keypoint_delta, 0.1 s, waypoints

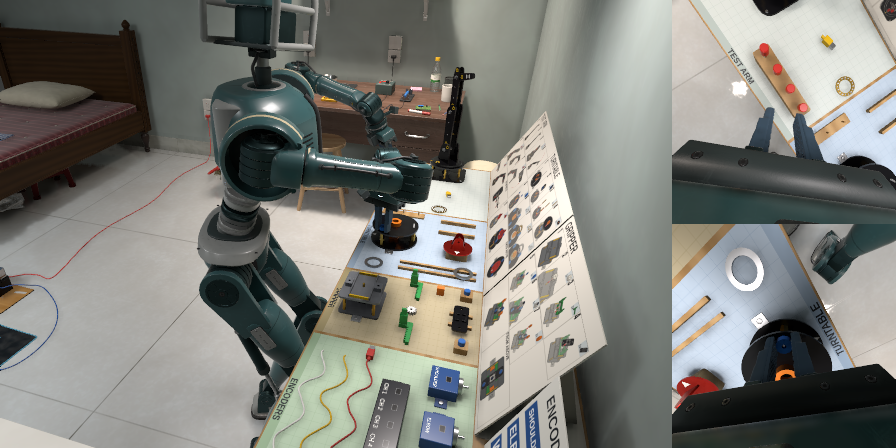R 148 701 1242, 0 100 -1, -79 1 61, 20. L 193 612 1566, 38 90 19, 46 -1 -89, 27. Base. Camera 1547, 1 49 87, 100 -2 0

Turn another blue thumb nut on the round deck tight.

R501500499474500496524500505 L500500500 B500500500
